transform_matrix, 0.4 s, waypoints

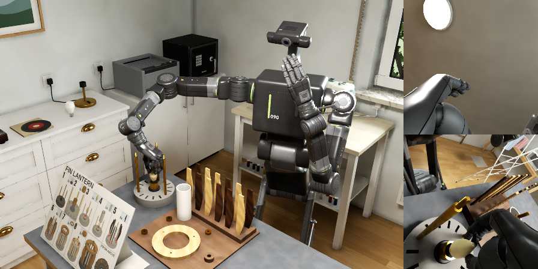R 366 -483 977, 8 -5 -100, -17 98 -6, 15, tips 6 32 122, 23 65 125, 6 59 123, -10 43 56, -22 41 51. L 223 38 1453, -58 -62 53, -65 -4 -76, 96, tips 15 12 123, 21 -106 124, 4 -106 125, -13 -107 122, -28 -104 102. Base. Camera 1668 294 1885, -83 -35 -44, -39 92 0
right matrix: -0.982 -0.168 0.081 0.366 -0.172 0.984 -0.051 -0.483 -0.071 -0.064 -0.995 0.977; gripper: 0.015; thumb: 0.006 0.032 0.122; index: 0.023 0.065 0.125; middle: 0.006 0.059 0.123; ring: -0.010 0.043 0.056; little: -0.022 0.041 0.051
left matrix: -0.492 -0.646 -0.583 0.223 0.785 -0.040 -0.618 0.038 0.376 -0.762 0.527 1.453; gripper: 0.096; thumb: 0.015 0.012 0.123; index: 0.021 -0.106 0.124; middle: 0.004 -0.106 0.125; ring: -0.013 -0.107 0.122; little: -0.028 -0.104 0.102
base: 0.000 0.000 0.000

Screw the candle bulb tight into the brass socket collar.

right matrix: -0.982 -0.171 0.076 0.360 -0.175 0.983 -0.057 -0.485 -0.065 -0.069 -0.996 0.975; gripper: 0.021; thumb: 0.007 0.029 0.122; index: 0.023 0.068 0.125; middle: 0.006 0.063 0.124; little: -0.021 0.041 0.051
left matrix: -0.493 -0.645 -0.584 0.221 0.785 -0.040 -0.618 0.038 0.376 -0.763 0.526 1.453
base: 0.000 0.000 -0.001
